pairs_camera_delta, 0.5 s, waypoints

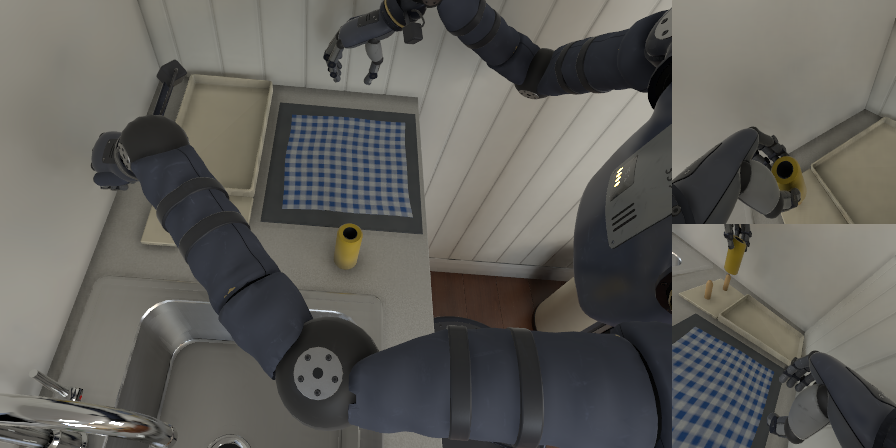R 33 -292 876, -7 52 85, -99 -15 1, 45, tips 15 17 124, 21 77 125, 4 78 125, -12 78 122, -27 80 109. L -297 -93 698, 2 15 99, 98 21 -5, 39, tips 15 -18 124, 21 -72 126, 4 -72 126, -12 -65 122, -28 -67 109. Base. Camera 742, 7 -52 -85

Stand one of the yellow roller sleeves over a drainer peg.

R: position x=+0 y=+0 z=+0 grip=-1 thumb thumb_x=+0 thumb_y=-1 thumb_z=+1 index index_x=+0 index_y=+0 index_z=+1 middle middle_x=+0 middle_y=+0 middle_z=+0 ring ring_x=+0 ring_y=-1 ring_z=+0 | L: position x=-3 y=+12 z=+19 rotation rx=+0.3 ry=+0.4 rz=+0.2 grip=-15 thumb thumb_x=+0 thumb_y=-4 thumb_z=+0 index index_x=+0 index_y=+2 index_z=-1 middle middle_x=+0 middle_y=+2 middle_z=+0 ring ring_x=+0 ring_y=-1 ring_z=+0 little little_x=+0 little_y=-1 little_z=+0 | base forward=+0 left=+0 turn_left=+0.0
